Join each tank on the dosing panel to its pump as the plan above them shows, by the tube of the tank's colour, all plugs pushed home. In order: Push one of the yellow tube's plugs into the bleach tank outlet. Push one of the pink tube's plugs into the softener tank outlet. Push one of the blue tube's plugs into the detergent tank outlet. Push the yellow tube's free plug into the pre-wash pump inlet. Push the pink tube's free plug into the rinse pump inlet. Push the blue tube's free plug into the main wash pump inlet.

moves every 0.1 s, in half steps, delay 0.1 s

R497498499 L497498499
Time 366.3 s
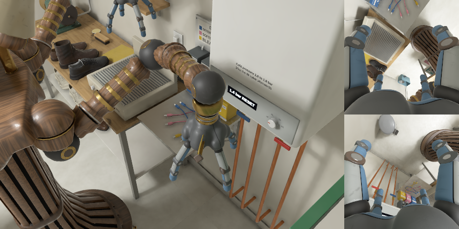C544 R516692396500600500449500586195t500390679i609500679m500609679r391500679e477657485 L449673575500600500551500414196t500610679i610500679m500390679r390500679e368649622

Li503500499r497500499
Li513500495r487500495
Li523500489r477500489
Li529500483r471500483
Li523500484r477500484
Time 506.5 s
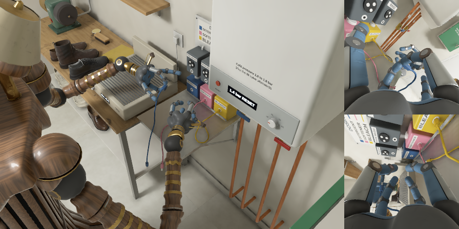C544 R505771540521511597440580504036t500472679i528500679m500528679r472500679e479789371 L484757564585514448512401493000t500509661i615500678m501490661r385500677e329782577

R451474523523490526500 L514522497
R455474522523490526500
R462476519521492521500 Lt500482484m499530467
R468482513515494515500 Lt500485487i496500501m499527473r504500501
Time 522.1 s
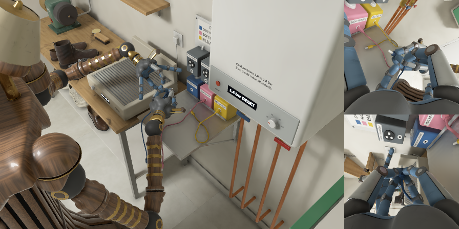C544 R486770566524510596444583505008t500487678i515502679m501515679r487499678e464803400 L478761570564543437530410470028t500523663i646500657m500476663r355500659e333763593

R521564564467514465500 L489490509531530527500
R521566564466514464500 L490490510531530524500
R523564563465514465500 L492492511533530523500
R527558558466514466500 L494492510536530519500
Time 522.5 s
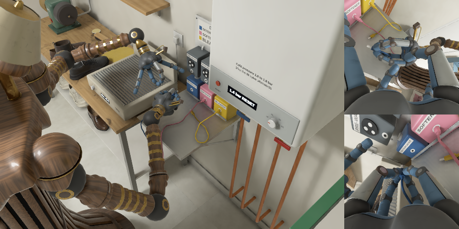C544 R491785580539526589468594487008t500487678i515503679m501515678r487499678e471795415 L475760573539567437536426443028t500523663i646500657m500476663r355500659e345740605

R530548554467514465500 L494492510537530518500
R532536546473512472500 L494492510536530516500
R535526538479508479500 L494494510537530514500
R534522529489504488500 L496494509539530513500
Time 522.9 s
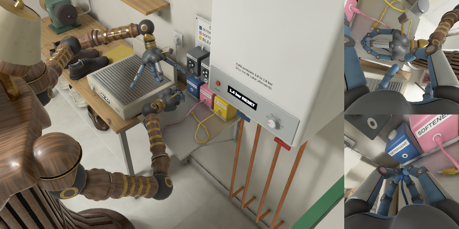C544 R498795591552533579486594470008t500487678i515503679m501515678r487499678e475785433 L473760576519584450529446421028t500523663i646500657m500476663r355500659e358721609

R529516523 L499494510540530510500
R517508511 L500496509541530507500
Rt500533475i452497458m499453459r545501459 L499496510541530505500
Rt500528480i458497467m499459468r540501468 L499496510540530503500
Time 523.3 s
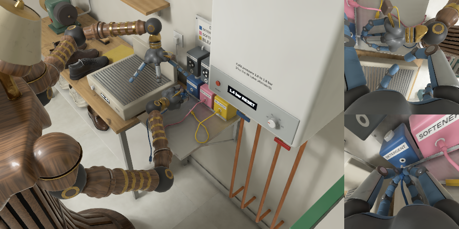C544 R505798597555534576490593465008t500487678i515503679m501515678r487499678e476781439 L472760580502597478509478403028t500523663i646500657m500476663r355500659e367707609

Rt500525483i462497472m499463473r536501473 L501496511538532499500
L502498512524538498500
L501498513509544500500
L500500509503538501500
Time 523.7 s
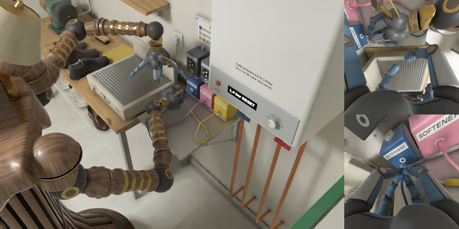C544 R504798596555534576490593465009t500487678i515502679m501515679r487499678e476781439 L473759584500600500482500402028t500523663i646500657m500476663r355500659e371698608

L501498502502528499500
L500498496500516500500
hold
L498498496
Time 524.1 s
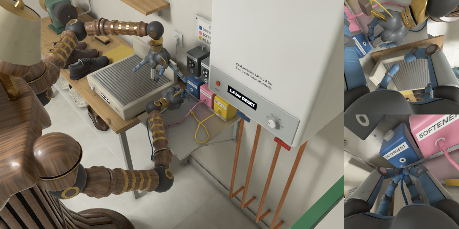C544 R504798597555534576490593465009t500487678i515502679m501515679r487499678e476781439 L473760585500600500464500407028t500523663i646500657m500476663r355500659e371698608

hold
hold
hold
hold
